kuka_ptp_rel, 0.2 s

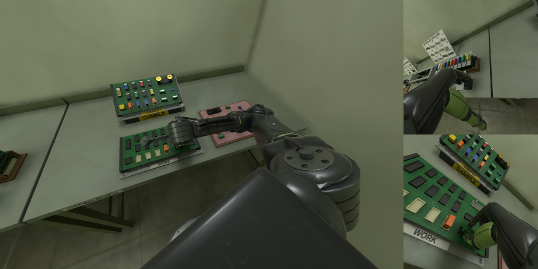R joints 54 43 -68 131 28 -107 89, 416 -163 47, 1 -1 -100, 95 -33 2, 3, tips 16 34 124, 16 59 125, 7 46 62, -10 43 56, -22 42 51. L joints 66 74 -33 116 71 -98 42, 438 380 262, -1 -1 -100, -98 -20 1, 96, tips 15 12 123, 21 -106 124, 4 -106 125, -13 -107 122, -28 -104 102. Torso joints 372. Base. Head -36 51. Camera 83 -44 524, 51 -38 -77, -59 -80 0

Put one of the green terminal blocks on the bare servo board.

R: PTP_REL {A1 -0.29, A2 1.37, A3 0.04, A4 0.52, A5 0.06, A6 2.75, A7 -1.83}
R: GRIP(0.0)
